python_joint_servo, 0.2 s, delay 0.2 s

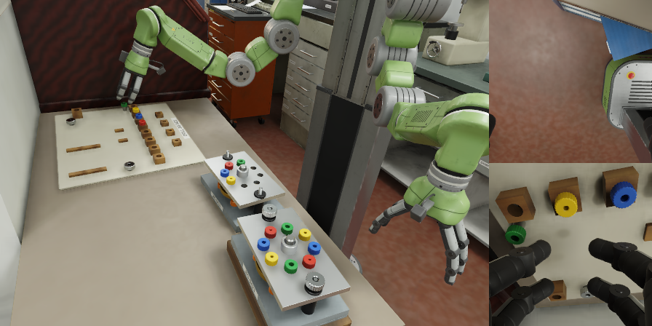R joints 33 2 34 87 142 123 39, 520 -460 88, 38 -15 -91, 38 92 1, 30, tips 18 -23 146, 18 23 147, -18 22 147, -18 -23 146. L joints 44 -21 72 63 116 153 162, 358 466 73, 0 0 -100, 0 -100 0, 126, tips 18 74 147, 18 -74 147, -18 -74 147, -18 74 147. Torso joints 759. Base. Camera 914 590 520, -57 -63 -53, -77 64 7
right.servo_j([0.580, 0.036, 0.589, 1.522, 2.483, 2.144, 0.673])
right.gripper.move(0.030)
right.move_thumb(0.018, -0.023, 0.146)
right.move_index(0.018, 0.023, 0.147)
right.move_middle(-0.018, 0.022, 0.147)
right.move_ring(-0.018, -0.023, 0.146)
left.servo_j([0.773, -0.366, 1.259, 1.106, 2.022, 2.668, 2.819])
left.gripper.move(0.126)
left.move_thumb(0.018, 0.074, 0.147)
left.move_index(0.018, -0.074, 0.147)
left.move_middle(-0.018, -0.074, 0.147)
left.move_ring(-0.018, 0.074, 0.147)
torso.move(0.759)
base.move(0.000, 0.000, 0.000)

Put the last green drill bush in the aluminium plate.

right.servo_j([0.683, 0.154, 0.505, 1.411, 2.558, 2.014, 0.716])
right.move_middle(-0.018, 0.023, 0.147)
right.move_ring(-0.018, -0.022, 0.147)
